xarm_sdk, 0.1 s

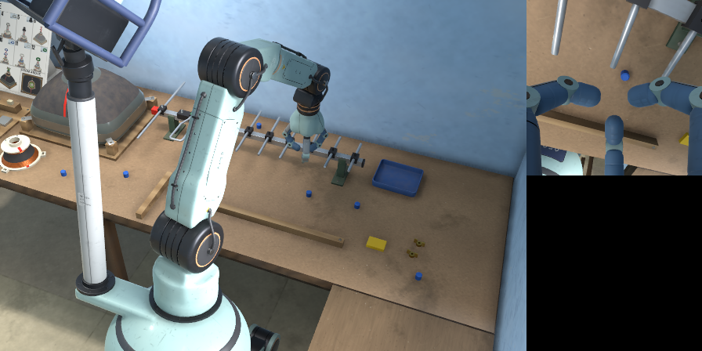R 447 -101 853, 1 2 -100, -16 -99 -2, 28, tips 0 -22 132, 19 11 133, -19 11 133. Base. Camera -751 -471 1915, 68 28 -68, 38 -92 0
arm.set_servo_cartesian([447.1, -101.3, 852.8, -179.1, -0.3, -9.0])
arm.set_gripper_position(166)
arm.move_thumb(0.0, -22.2, 132.4)
arm.move_index(18.8, 11.1, 132.6)
arm.move_middle(-18.8, 10.8, 132.8)
base.move(0.0, 0.0, 0.0)

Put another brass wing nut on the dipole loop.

arm.set_servo_cartesian([431.7, -160.9, 852.8, -179.8, -0.2, -25.0])
arm.set_gripper_position(167)
arm.move_thumb(0.0, -22.8, 132.2)
arm.move_index(19.5, 11.2, 132.3)
arm.move_middle(-19.2, 10.5, 132.2)
base.move(0.1, -0.1, 0.0)
